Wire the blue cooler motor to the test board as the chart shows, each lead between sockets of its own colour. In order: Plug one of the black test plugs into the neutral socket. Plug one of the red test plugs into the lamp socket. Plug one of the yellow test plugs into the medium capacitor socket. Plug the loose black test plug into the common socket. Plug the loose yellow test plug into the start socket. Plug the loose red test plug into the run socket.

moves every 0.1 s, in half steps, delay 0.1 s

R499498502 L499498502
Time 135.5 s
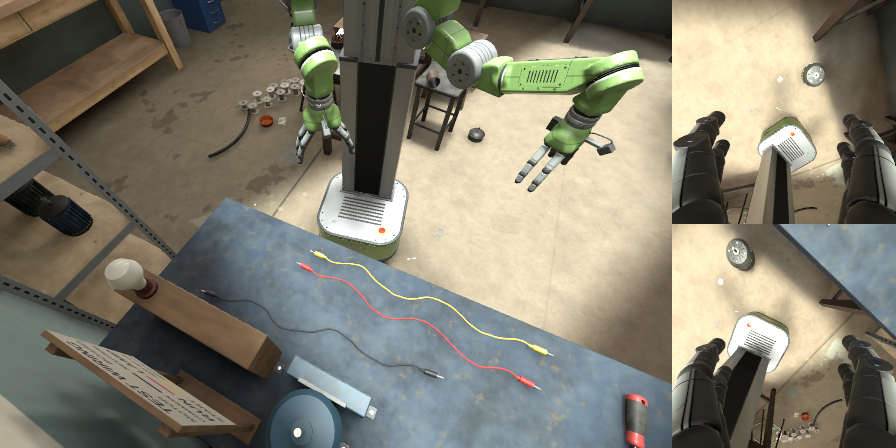C557 R487653410501600499402501478126t518426647i518574647m482574647r482426647e475617482 L630653389500600498421498439126t518574647i518426647m482426647r482574647e585615447

R497500503
R491502501499502502500
R484504499498502506500 L499498504
R472506496496504511500
R461510492495506515500
R449510489494506519500
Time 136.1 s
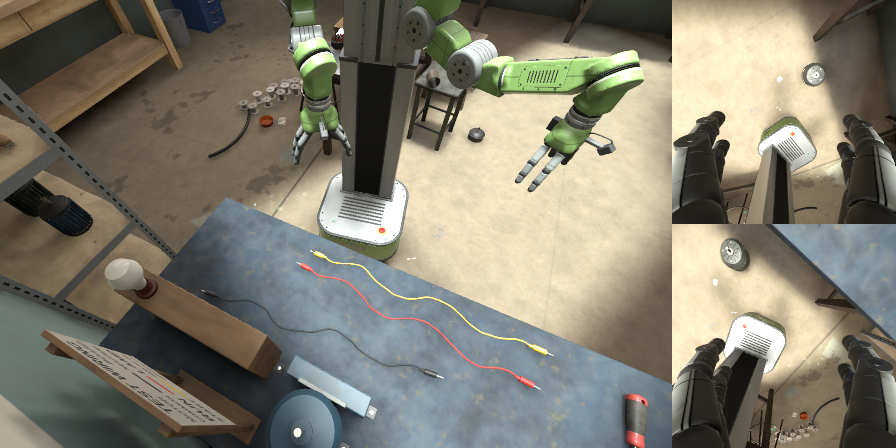C557 R481654409494600497402494481126t518426647i518574647m482574647r482426647e475618483 L630653389500600498421498439126t518574647i518426647m482426647r482574647e585615447

R437510487493506523500e499506504
R427512486491508529500e498504508
R419510486490510533500e498506508
R410506485487510536500e498508506
R401500482486510540500
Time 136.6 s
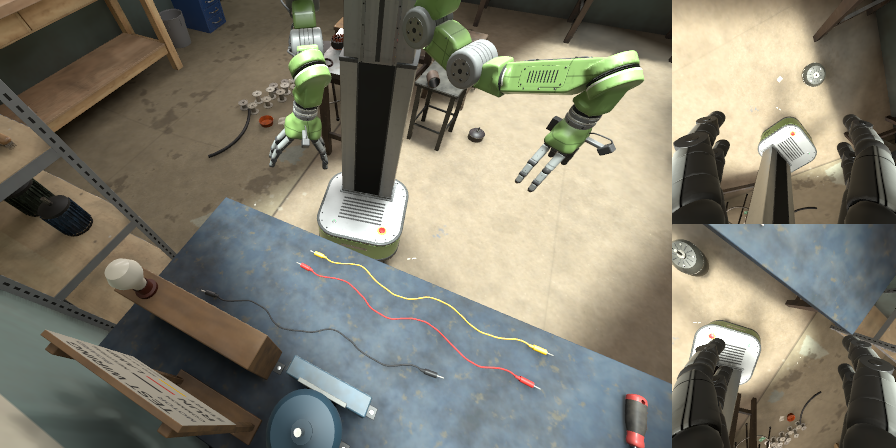C557 R464657405472596492405471489126t518426647i518574647m482574647r482426647e474620484 L630653389500600498421498439126t518574647i518426647m482426647r482574647e585615447

R395496482485510543500
R393488480484508545500e498514508
R391480481481506549500e497510510
R391472479480502550500e496512511
R395464481480500552500
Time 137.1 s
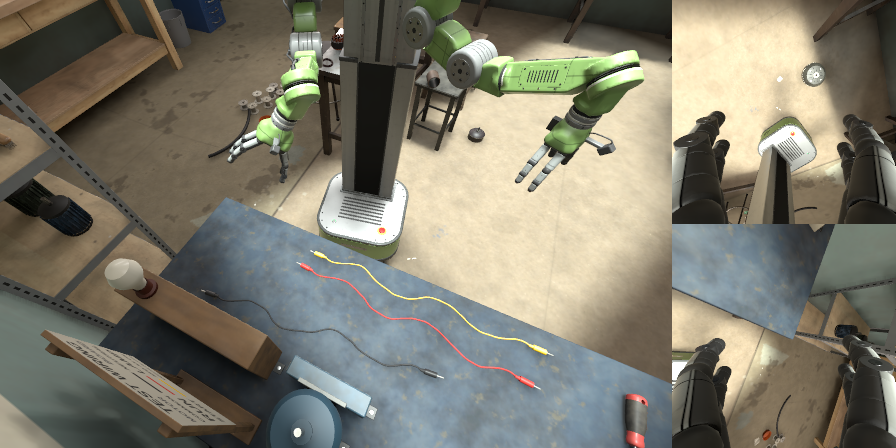C557 R435654399437575483423436502126t518426647i518574647m482574647r482426647e473623485 L630653389500600498421498439126t518574647i518426647m482426647r482574647e585615447

R404458479479496554500
R414452474479490554500
R423448470481486555500e498516514
R439448467482480553500e500510515
R455452461485474550500
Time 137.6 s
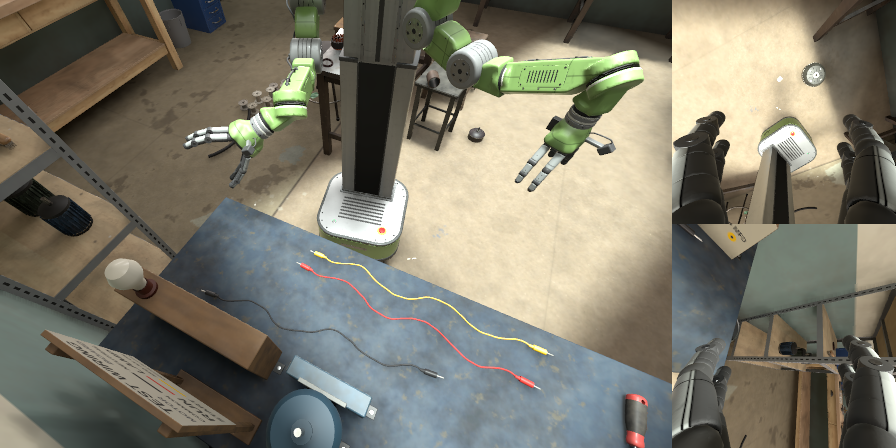C557 R410639390411530465464408513126t518426647i518574647m482574647r482426647e473628488 L630653389500600498421498439126t518574647i518426647m482426647r482574647e585615447

R473460458486468546500
R491468455489462543500
R506484452491458537500
R520498450493454529500
R532512451494450519500
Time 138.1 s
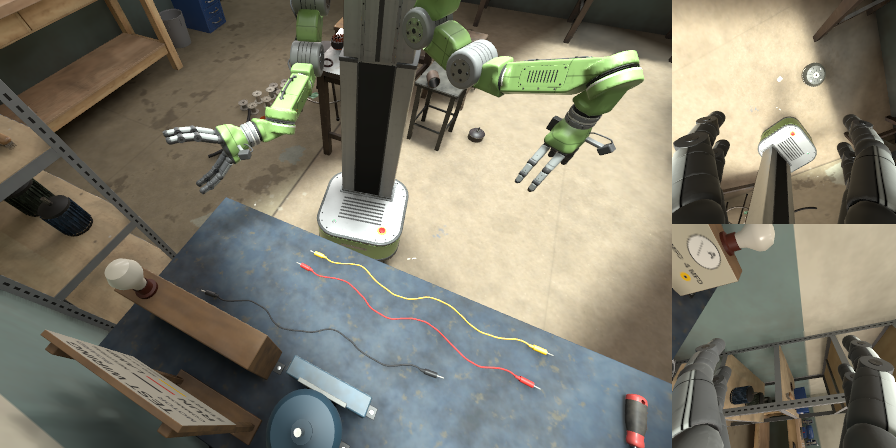C557 R408632378420498439491402515126t518426647i518574647m482574647r482426647e473633492 L630653389500600498421498439126t518574647i518426647m482426647r482574647e585615447

R543524457496446507500e505510518
R550532465497446497500e505506516
R552536472496446484500
R552532480497448476500
R548524487495450467500e505508506
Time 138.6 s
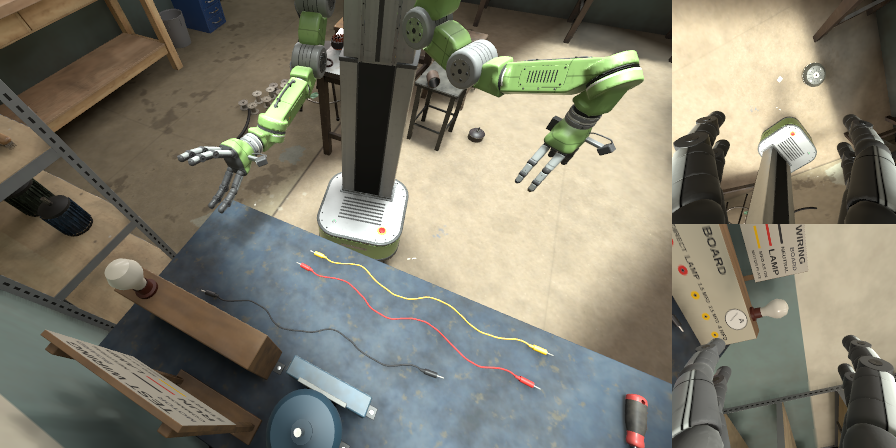C557 R420639366455495411483402514126t518426647i518574647m482574647r482426647e474636495 L630653389500600498421498439126t518574647i518426647m482426647r482574647e585615447

R539518495497452461500e502510501 Le500498500
R527506500500456458500
R514498508503460457500
R502492515505466456500
R487488521508472454500
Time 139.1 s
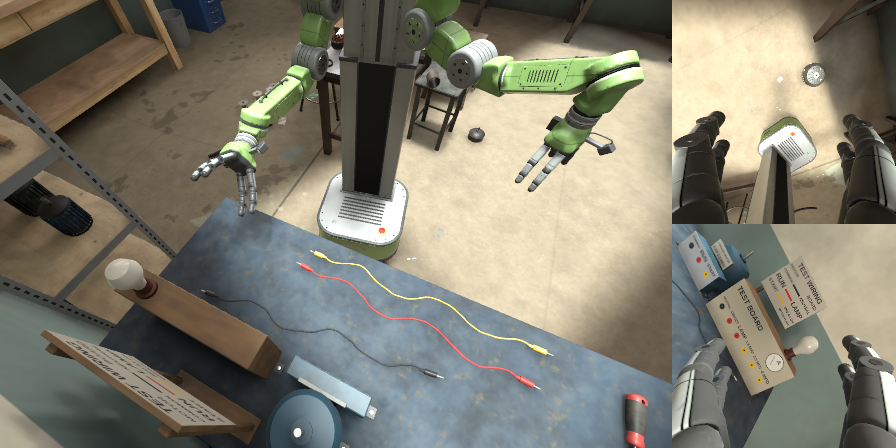C557 R429642366495505400443418499126t518426647i518574647m482574647r482426647e474635493 L630653389500600498421499439126t518574647i518426647m482426647r482574647e585615447

R477486528513478456500
R466488536517482459500
R460492542520486460500
R456494549524490463500
R456498554527496466500
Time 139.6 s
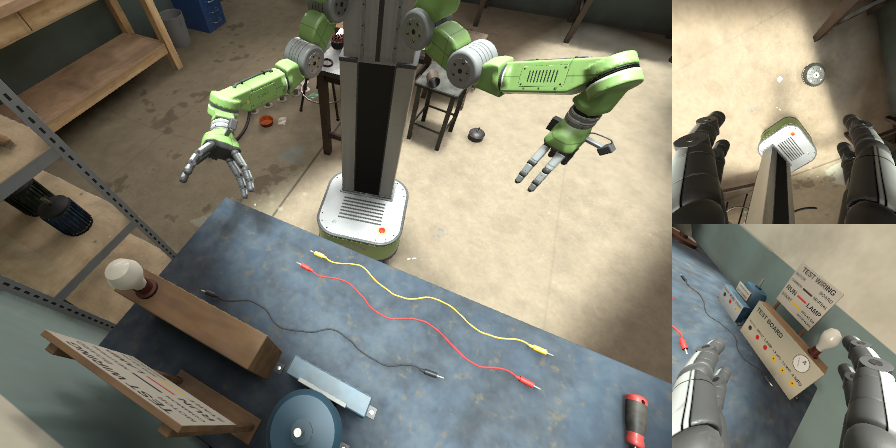C557 R422640374513516402420443480126t518426647i518574647m482574647r482426647e469628489 L630653389500600498421498439126t518574647i518426647m482426647r482574647e584615447

R455504557528500469500
R455508559529502473500
R454508563530504476500
R455510564530508478500
R458510562529510480500
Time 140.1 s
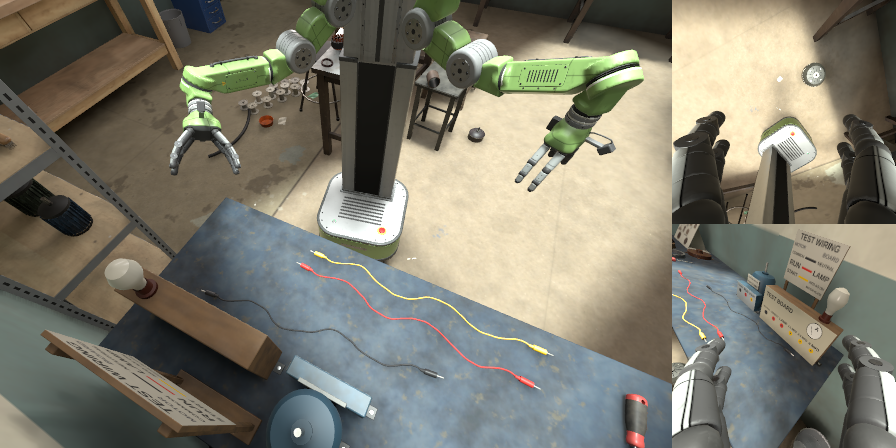C557 R409642391518539410408475470126t518426647i518574647m482574647r482426647e463622487 L630653389500600498421498439126t518574647i518426647m482426647r482574647e584615447

R460510561526510483500
R464508558524512484500
R467510553523512486500
R470508549520512489500
R474506544517510493500
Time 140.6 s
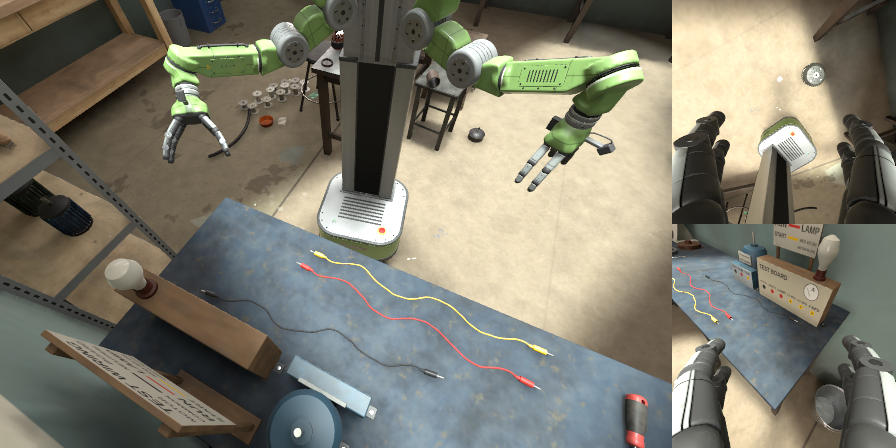C557 R400645405516554417403493476126t518426647i518574647m482574647r482426647e460618487 L629653389500600498421499439126t518574647i518426647m482426647r482574647e585615447

R480506538515508492500
R485502529512508495500
R489502522507506496500
R494500513505504497500
R498498508
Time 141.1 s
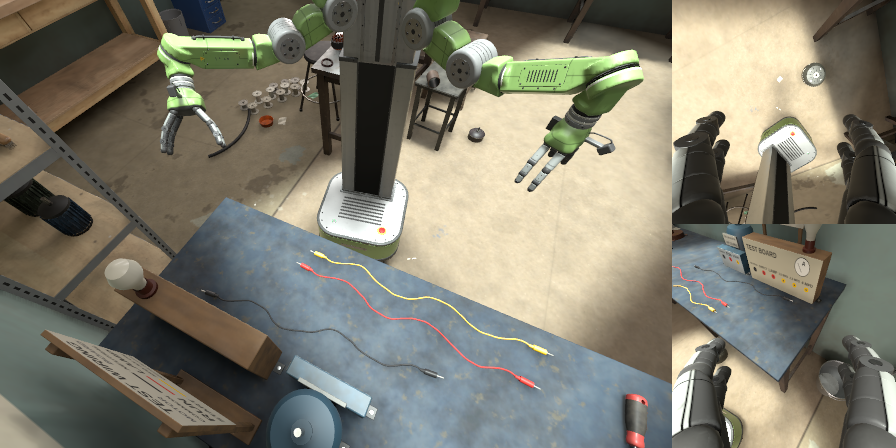C557 R396647413514561422402500482126t518426647i518574647m482574647r482426647e459616488 L629653389500600498421499439126t518574647i518426647m482426647r482574647e584615447

hold
hold
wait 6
L501500504501500498500
L504504507503498497500
L507508511506496494500
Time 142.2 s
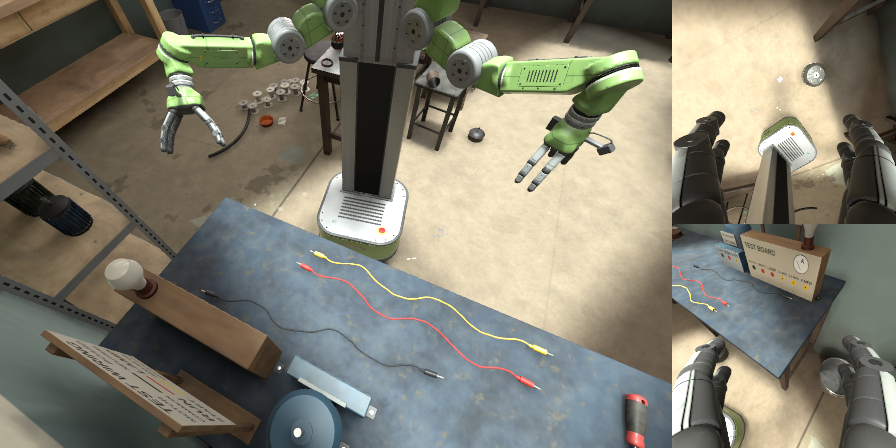C557 R395647413514562423401500483126t518426647i518574647m482574647r482426647e459616488 L630653389500600498421499439126t518574647i518426647m482426647r482574647e584615447

L512512514509496490500
L516514517510494486500
L519516520513492483500
L522516525517492480500
L525516528518492476500
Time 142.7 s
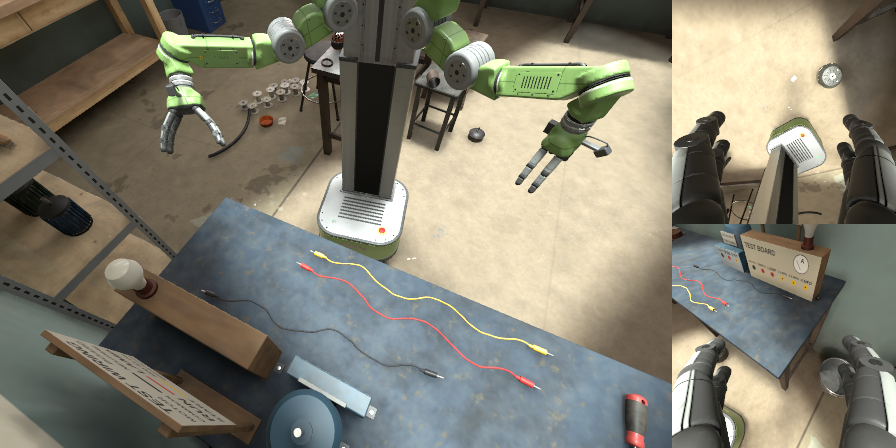C557 R395647413514562423401500483126t518426647i518574647m482574647r482426647e459616488 L634657394513599511426517435126t518574647i518426647m482426647r482574647e583617447

L528516532519492472500
L531512535521490467500
Re500498500 L533506537524490463500e489522503
Re500496500 L534500538525492460500e487524502
L534492538524494455500
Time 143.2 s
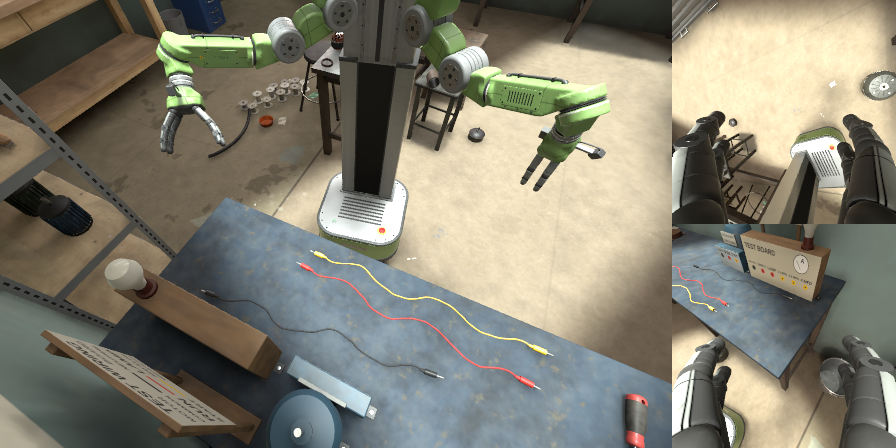C557 R395647413514562423401500483126t518426647i518574647m482574647r482426647e459616488 L642660402537588529439547435126t518574647i518426647m482426647r482574647e580622448

L535482536525496451500
L532470531525498445500
L528458525524500441500
L521446519526504437500
L514434508524508434500
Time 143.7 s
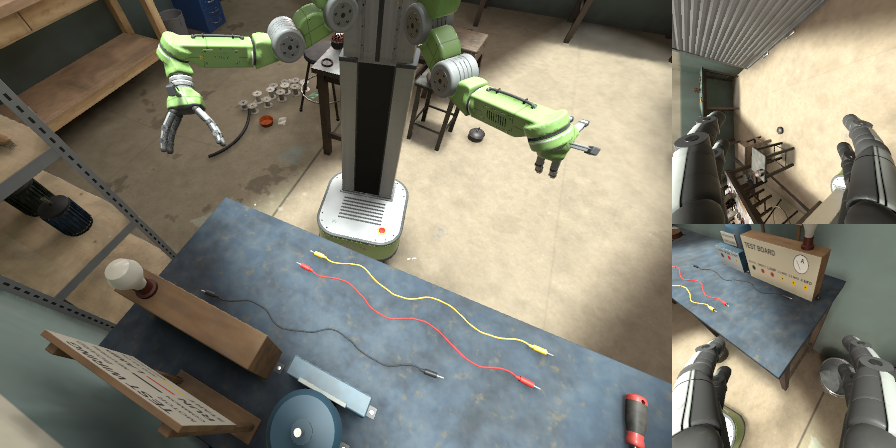C557 R395647413514562423401500483126t518426647i518574647m482574647r482426647e459615488 L652651411571553547473582449126t518574647i518426647m482426647r482574647e575626452

L503424497524512430500
L486414483523518425500
L468408469521526423500
L447406455522532421500
L421406443523538419500
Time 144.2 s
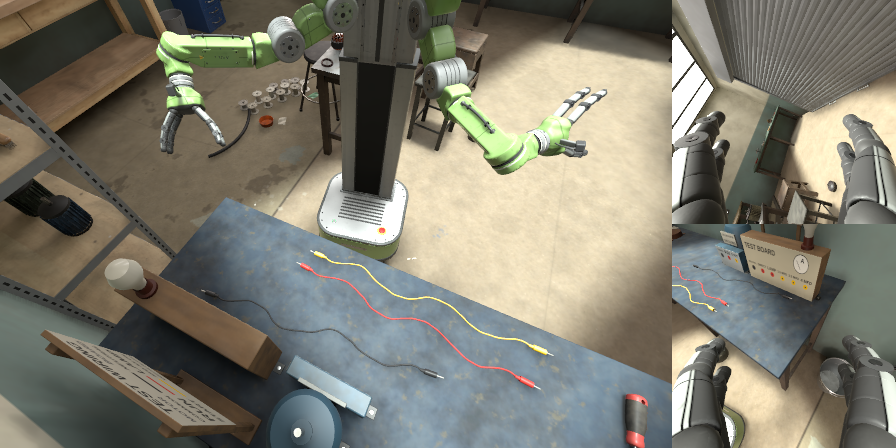C557 R395647413514562423401500483126t518426647i518574647m482574647r482426647e459615488 L647625404592481534531590468126t518574647i518426647m482426647r482574647e571631457

L395414432523544417500
L367424422523550417500
L347438393525556418500
R501498502 L329454354528562416500
L310480327531566418500
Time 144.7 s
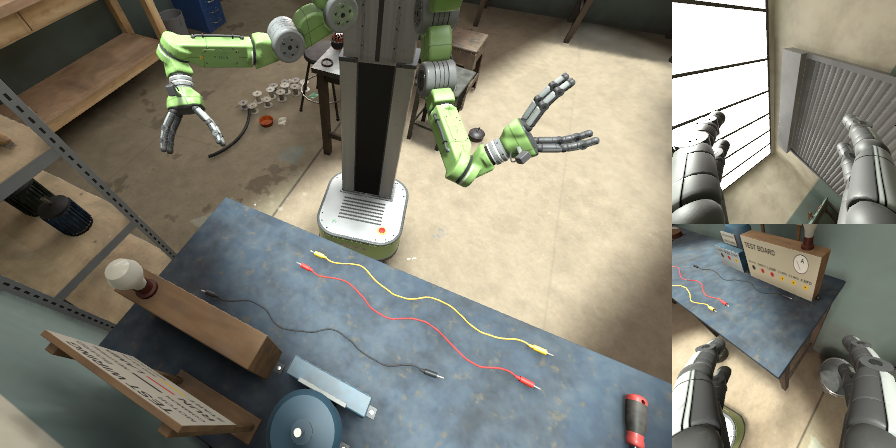C557 R395647413514562423401500483126t518426647i518574647m482574647r482426647e459615488 L615606381564424491568562461126t518574647i518426647m482426647r482574647e569635460

L289512323537568421500
L250526353536578429500
L198518414530594442500
L160512484528604450500
L183514531530598463500
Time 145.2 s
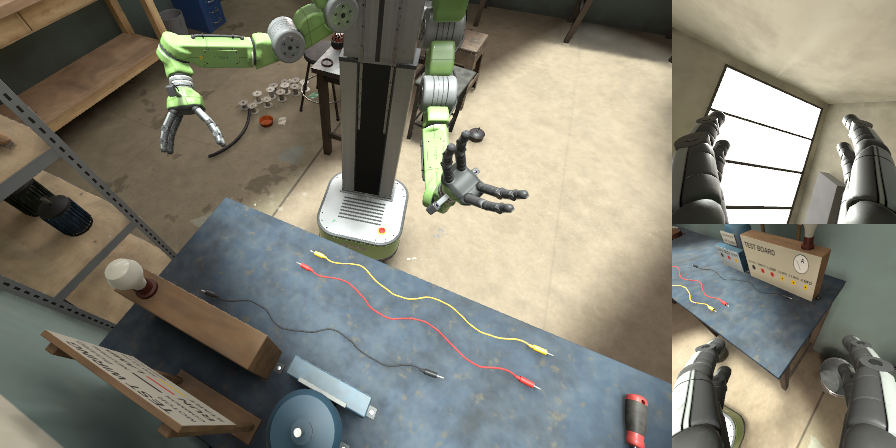C557 R396647413514562423401500483126t518426647i518574647m482574647r482426647e459615488 L546608345487414450555536425126t518574647i518426647m482426647r482574647e565636449

L311526518547578496500
L448534480568558531500
L518546455580546552500
L529556454583542563500
L521564465585538570500
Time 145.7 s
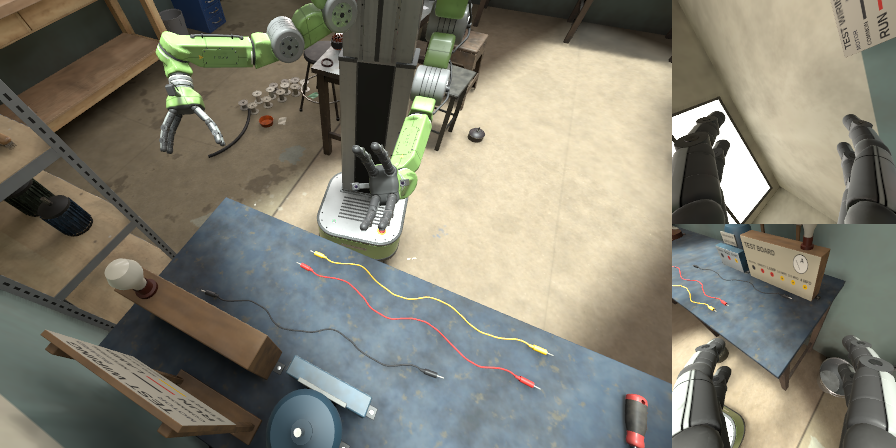C557 R395647413514562423401500483126t518426647i518574647m482574647r482426647e459615488 L515620340465442427488581442126t518574647i518426647m482426647r482574647e564631454

L511570478586536574500
L501576490585534578500
L493580502584532580500
L483582516586530583500
L472580529586526583500
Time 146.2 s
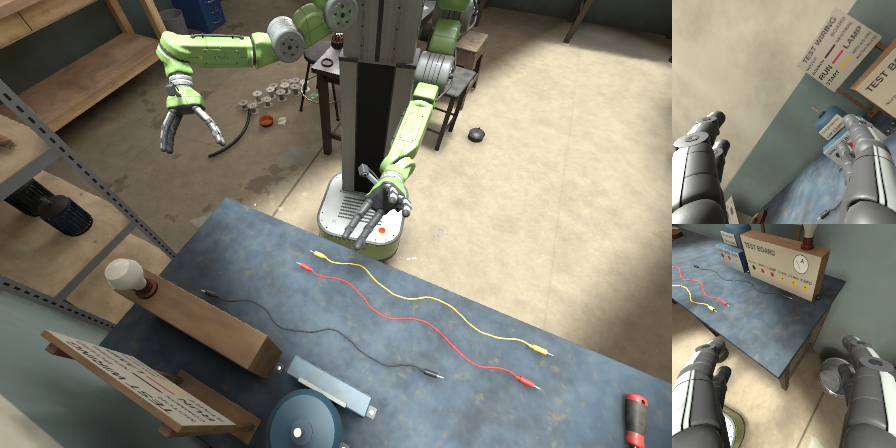C557 R395647413514562423401500483126t518426647i518574647m482574647r482426647e459615488 L514639337466480408429569511126t518574647i518426647m482426647r482574647e566625461

L464576543586524581500
L455570557587522579500
Re500504500 L450560568588518575500e524580545
Re500512500 L444552581589518573500e523574542
L427538597591528572500e520554537
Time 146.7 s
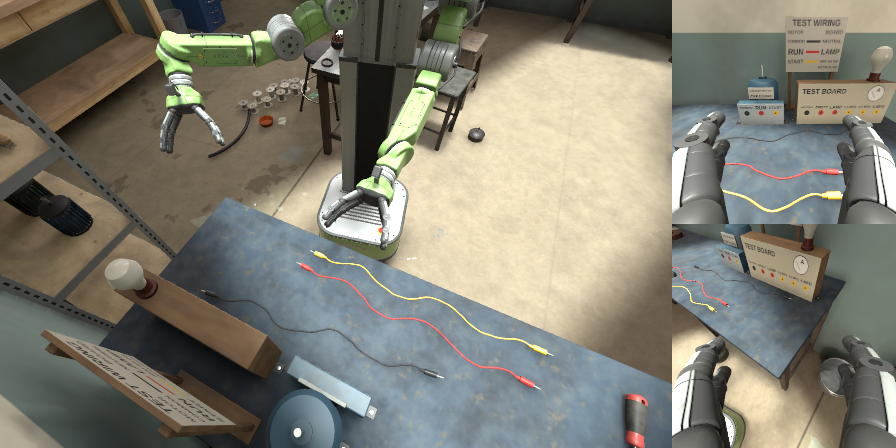C557 R395647413514562423401500483126t518426647i518574647m482574647r482426647e459616488 L506660347455517413411491545126t518574647i518426647m482426647r482574647e570630469

L438508573571532549500e505516512
L483498522534530506500e490508484
L512486487510528486500e484504470
L518482489505528485500
L521482494502528486500
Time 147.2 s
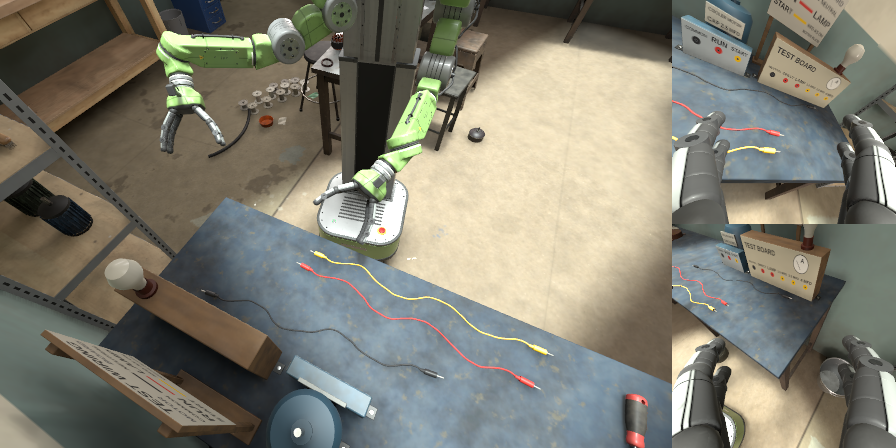C557 R395647413514562423401500483126t518426647i518574647m482574647r482426647e459617488 L498661357430539440429455554126t518574647i518426647m482426647r482574647e569633467

L523478499500530485500
L528476504496530484500
L532476506494530486500
L534478506493528488500
L536476507491528487500
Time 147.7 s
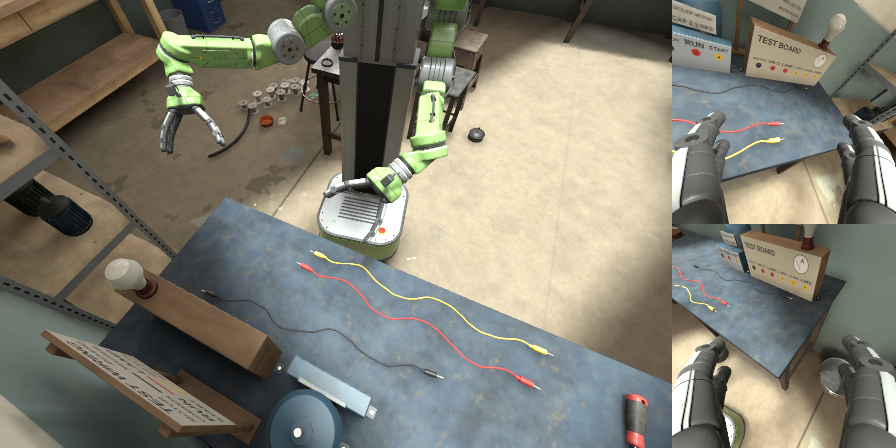C557 R395647413514562423401500483126t518426647i518574647m482574647r482426647e459617488 L504656358423546457439465571126t518574647i518426647m482426647r482574647e567631460

L538478507490526486500
L539480508490526486500
L539482510490524486500
L539484510488522486500
L539486508487520488500
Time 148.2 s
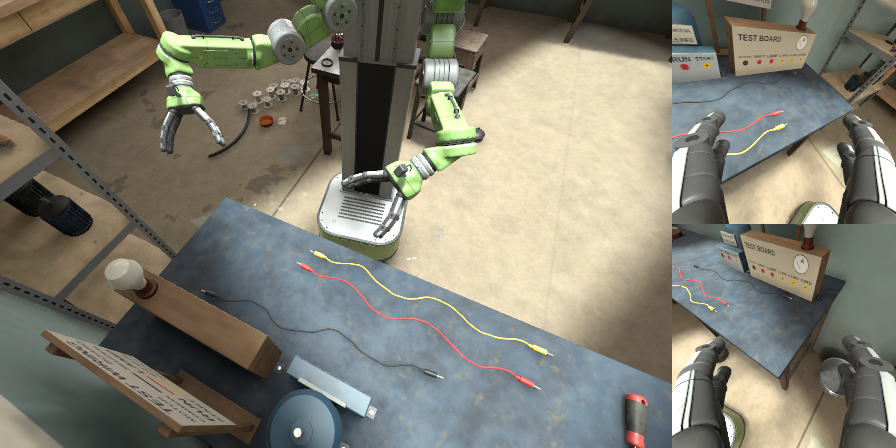C557 R395647413514562423401500483126t518426647i518574647m482574647r482426647e459617488 L514651360420552470454479586126t518574647i518426647m482426647r482574647e568628455

L538488507489518488500
L536488507491516489500
L534490506491516489500
L532492506490514491500
L528494504492512491500
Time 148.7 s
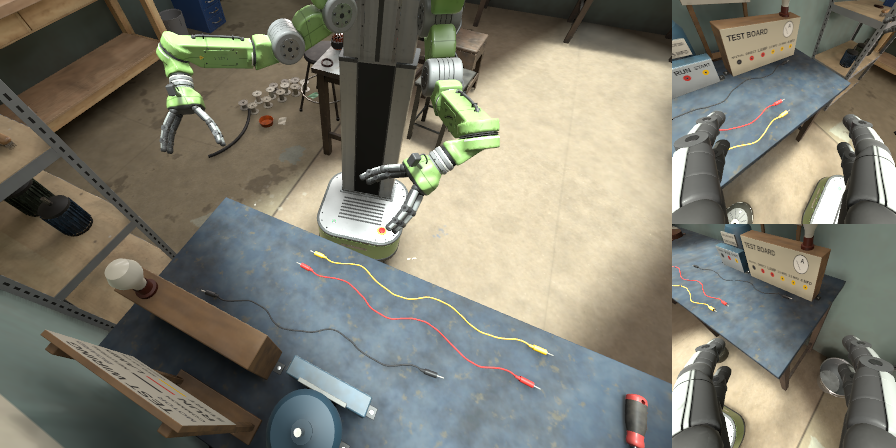C557 R395647413514562423401500483126t518426647i518574647m482574647r482426647e459617488 L523649362422558477467493594126t518574647i518426647m482426647r482574647e569626452

L524494503494510492500
L520496504494508494500
L516496503495506496500
L512498502497504497500
L506498502
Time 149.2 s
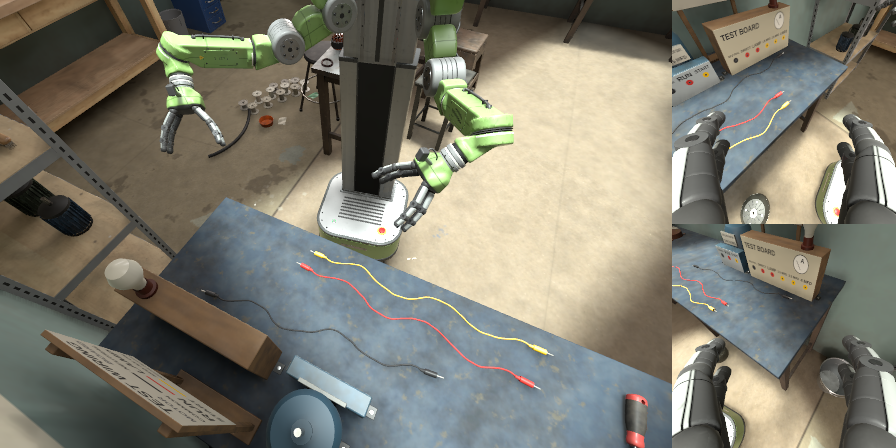C557 R395647413514562423401500483126t518426647i518574647m482574647r482426647e459617488 L529648362423561479474500596126t518574647i518426647m482426647r482574647e570625450

hold
L501498502
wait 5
L501498502
hold
hold
hold
R501502502 L501502502
R501514502e500514500 L501514502e500514500
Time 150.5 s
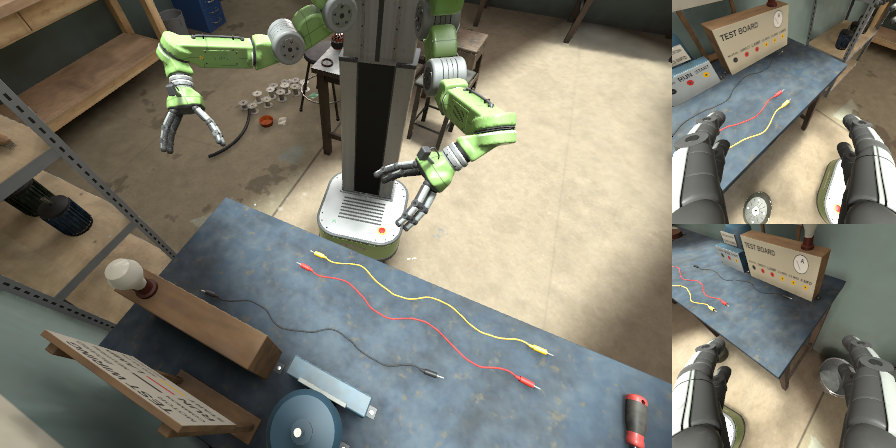C557 R395647413514562423401500483126t518426647i518574647m482574647r482426647e459617488 L529648363424561480474500597126t518574647i518426647m482426647r482574647e570625451

R501528502e500530500 L501528502e500530500
R502542501e500542500 L501542502e500542500
R502552501e500546500 L502552501e500546500
R501552502e500548500 L502552501e500546500
R501546502e500548500 L502546501e500546500
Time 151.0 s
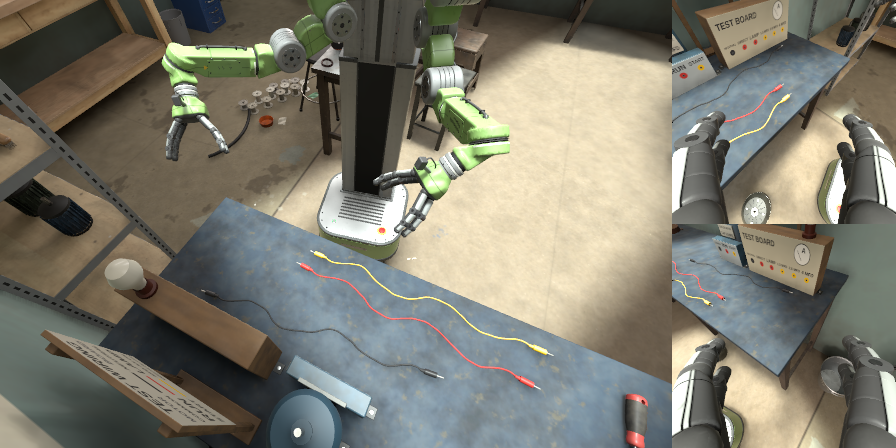C557 R395657413514562423402500483126t518426647i518574647m482574647r482426647e459627488 L529658363424561480474500597126t518574647i518426647m482426647r482574647e570636451

R499542502e500546500 L501542502e500546500
R502542501e500544500 L501542502e500546500
R502542501e500544500 L501542502e500544500
R501542502e500544500 L499542502e500544500
R501538502e498544499 L499540502e501544498
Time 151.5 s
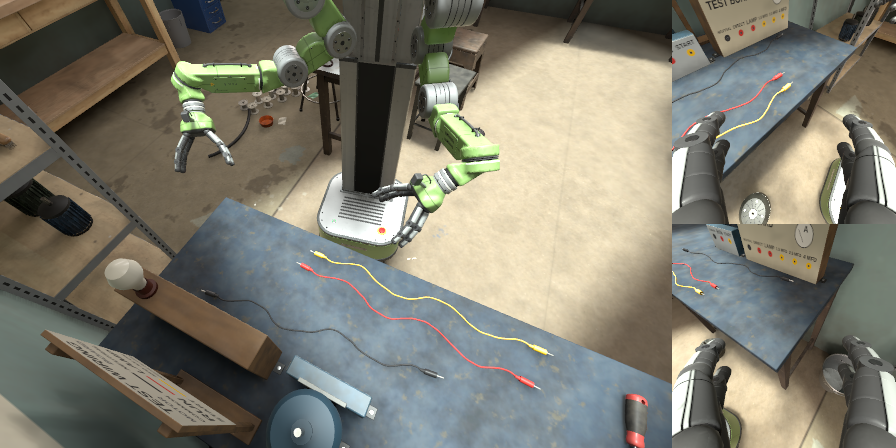C557 R395669413514562423401500483126t518426647i518574647m482574647r482426647e459639488 L529670363424561480474500597126t518574647i518426647m482426647r482574647e570648451

R499528502e498540499 L502528501e501540496
R500514500 L502512501
hold
R501498502
L501502502
